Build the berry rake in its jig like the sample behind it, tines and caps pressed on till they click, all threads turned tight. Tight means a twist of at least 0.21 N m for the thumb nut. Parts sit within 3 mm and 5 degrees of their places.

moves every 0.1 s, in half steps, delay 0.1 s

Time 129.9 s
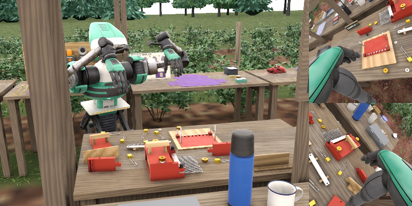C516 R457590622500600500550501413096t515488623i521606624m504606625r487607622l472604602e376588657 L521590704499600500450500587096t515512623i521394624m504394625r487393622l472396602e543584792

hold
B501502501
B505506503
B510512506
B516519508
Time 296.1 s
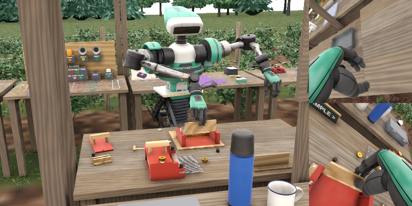C516 R553637622500600495507495400001t515537624i525551625m505554625r490543556l478542551e473566673 L666626705500600500455500589032t515477624i524430626m506430625r490460566l479461559e660561811

R500500500494506501500
hold
R500500502498502500500
hold
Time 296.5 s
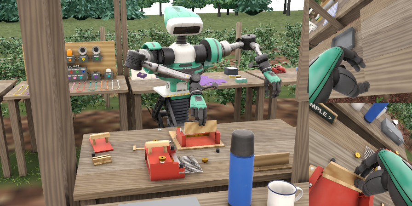C516 R554638622499600492505492400001t515537624i525551625m505554625r490543556l478542551e473566672 L666626705500600500455500589032t515477624i524430626m506430625r490460566l479461559e660561811

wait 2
R500502500
R500506500t504519493i496489495r500501500
R500508500
R500508500
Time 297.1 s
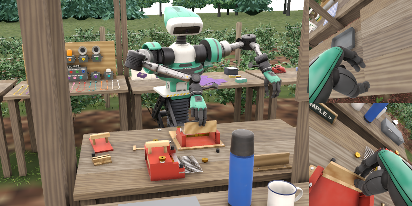C516 R554638622499600492505492400001t515537624i524552625m505553625r490543556l478542551e474566672 L666626705500600500455500589032t515477624i524430626m506430625r490460566l479461559e660561811

hold
R500504500
R498506502
R499508504
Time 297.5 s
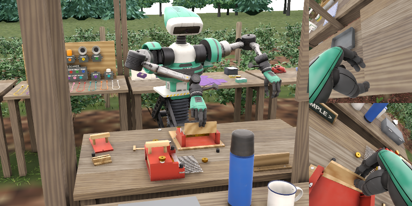C516 R554639622500600492505492400001t515537624i523552625m505553625r490543556l478542551e474567672 L666626705500600500455500589032t515477624i524430626m506430625r490460566l479461559e660561811

R498510502
R500512500
hold
hold
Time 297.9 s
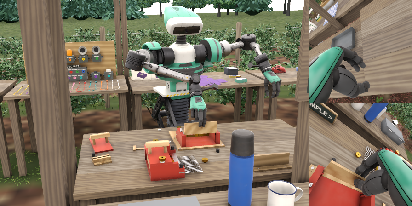C516 R554639622500600492504492400000t515537624i523552625m505553625r490543556l478542551e474567672 L666626705500600500455500589032t515477624i524430626m506430625r490460566l479461559e660561811

R498512500
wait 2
R500506500
R500500500500500500500
R500494500
R500488500
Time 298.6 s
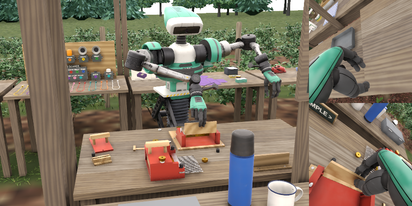C516 R554639622500600492504492400001t515537624i523552625m505553625r490543556l478542551e474567672 L666626705500600500455500589032t515477624i524430626m506430625r490460566l479461559e660561811

R500488500
hold
hold
hold
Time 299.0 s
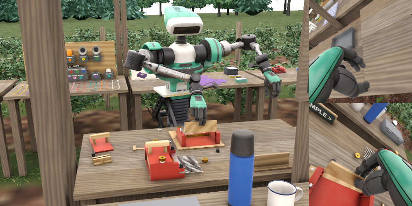C516 R554637622500600492505492400001t515537624i523552625m505553625r490543556l478542551e473566672 L666626705500600500455500589032t515477624i524430626m506430625r490460566l479461559e660561811

R500500500500498500500
R500500500502496500500
R498500500502496502500
R498500500502496502500
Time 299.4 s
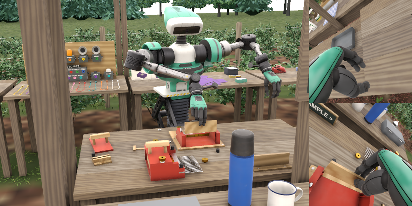C516 R554637622500600493506493400001t515537624i523552625m505553625r490543556l478542551e473566673 L666626705500600500455500589032t515477624i524430626m506430625r490460566l479461559e660561811

Rt503519493m500492496
hold
hold
R500504498
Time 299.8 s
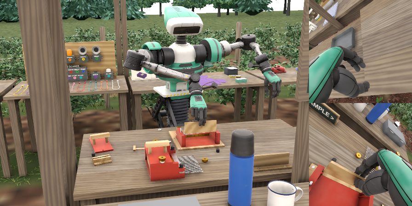C516 R554638622499600493508493401001t515537624i523552625m506553625r490543556l478542551e473566673 L666626705500600500455500589032t515477624i524430626m506430625r490460566l479461559e660561811

R500508498
R500508500500498500500
R500506500
hold
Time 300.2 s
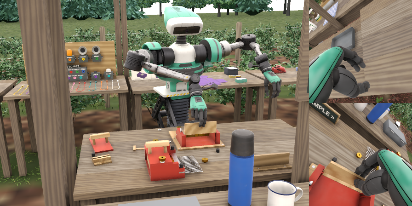C516 R554639622499600493508493401001t515537624i523552625m506553625r490543556l478542551e473567673 L666626705500600500455500589032t515477624i524430626m506430625r490460566l479461559e660561811

R500502498
R500502502
R501504504
R500506502
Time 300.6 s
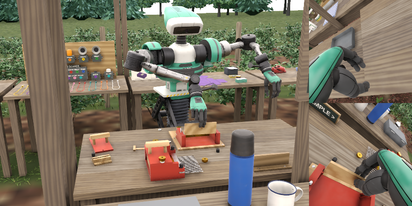C516 R554640622499600493508493401001t515537624i523552625m506553625r490543556l478542551e473567672 L666626705500600500455500589032t515477624i524430626m506430625r490460566l479461559e660561811

R500506500
hold
R500500500
hold
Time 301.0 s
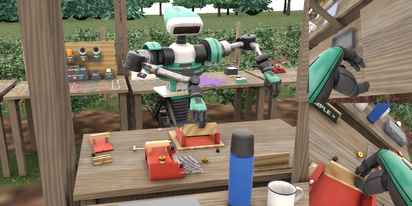C516 R554641622499600493508493401001t515537624i523552625m506553625r490543556l478542551e473568672 L666626705500600500455500589032t515477624i524430626m506430625r490460566l479461559e660561811

hold
R500516500e506502497
R500532500e506508497
R498546500e508516497
R500542498
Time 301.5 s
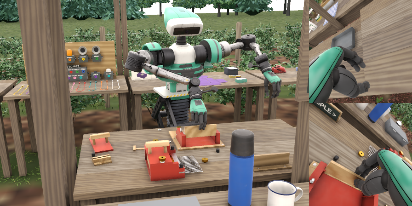C516 R554645622499600493508493401001t515537624i523552625m506553625r490543556l478542551e474569672 L666626705500600500455500589032t515477624i524430626m506430625r490460566l479461559e660561811

R498546502
R500540502
R500526500
R500516498
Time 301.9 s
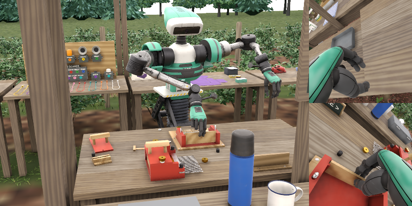C516 R554653622499600493508493401001t515537624i523552625m506553625r490543556l478542551e476573671 L666626705500600500455500589032t515477624i524430626m506430625r490460566l479461559e660561811

hold
hold
hold
hold
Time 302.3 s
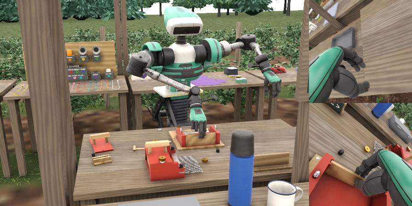C516 R554654622500600493508493401001t515537624i523552625m506553625r490543556l478542551e476573671 L666626705500600500455500589032t515477624i524430626m506430625r490460566l479461559e660561811

R500500500t501510497i499494498m500496498
Rt500501500i500501500m500500501
R500498500t500499500m500501500
Rt500499500i500502500m500502500
R500494500t500498499i500502499m500502499
R500488500t500498500i500503500m500503500
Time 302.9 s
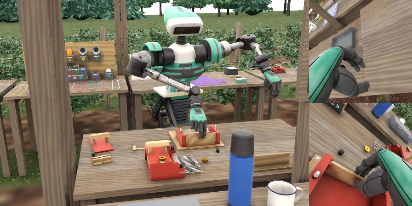C516 R554654622499600493508493401005t514534624i524554626m506555625r490543556l478542551e476573671 L666626705500600500455500589032t515477624i524430626m506430625r490460566l479461559e660561811

R498464500t501492500i500511500m500509500r500498504l500499503
R492444501t501487500i500516500m500514500r500499503e484472504
R462426503500498500500t501486500i500517500m500516500r500498507l501498506e451464514
R426428507502496500500t500491500r500500504e415466529
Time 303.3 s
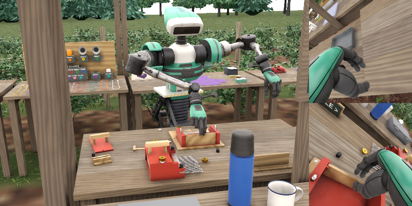C516 R551644622499600493509493401031t515523624i524569625m506569625r490542560l478540554e471569673 L666627705500600500455500589032t515477624i524430626m506430625r490460566l479461559e660561811

R392442510502494500500r500500504l500500503e389480545
R375468514502492502500t500499500r500500502l500500502e380494558
R367490515502492502500r500500502l500500502e382514570
R369500513502492502500e383522581
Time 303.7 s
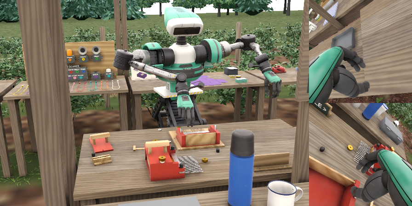C516 R531636625500600494513494401041t515519624i524574625m506574625r490541564l478540558e448567684 L666626705500600500455500589032t515477624i524430626m506430625r490460566l479461559e660561811

R369504513502492502500r500500502e395528590
R369506515504492501500r500499501
R369502515504492499500r500499501
R367504513502492500500
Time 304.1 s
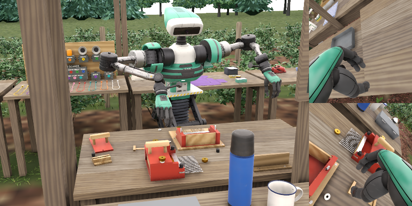C516 R505637628500600496519496402041t515519624i524574625m506574625r490541565l478539559e429574703 L666626705500600500455500589032t515477624i524430626m506430625r490460566l479461559e660561811

R367504513502492502500
R367506513502492502500
R369506513504492501500e470542599
R369504513502492500500e481536587
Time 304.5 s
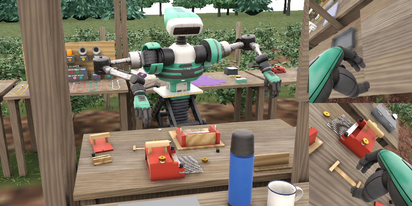C516 R479638631500600497524497403041t515519624i524574625m506574625r490540566l478539559e420582724 L666626705500600500455500589032t515477624i524430626m506430625r490460566l479461559e660561811

R371504515502490500500e488528578
R367506515502490502500e493520567
R369506513502492502500e497516553
R369512513502492502500e500516534
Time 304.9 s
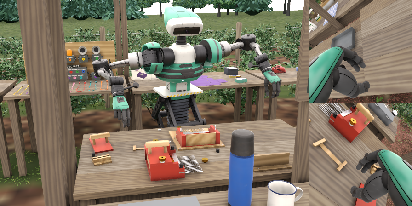C516 R453639634501600498530498405041t515519624i524574625m506574625r490540566l478539559e418587738 L666626705500600500455500589032t515477624i524430626m506430625r490460566l479461559e660561811

R377526514502492502500e501514524
R389540512502492502500e502512512
R422554508e502512500
R458554503
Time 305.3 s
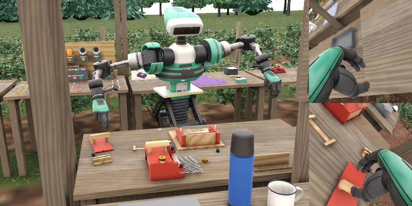C516 R428646637500600500535500406041t515519624i524574625m506574625r490540566l478539559e418589741 L666626705500600500455500589032t515477624i524430626m506430625r490460566l479461559e660561811

R488538500
R498514500
R500500500500498500500
hold
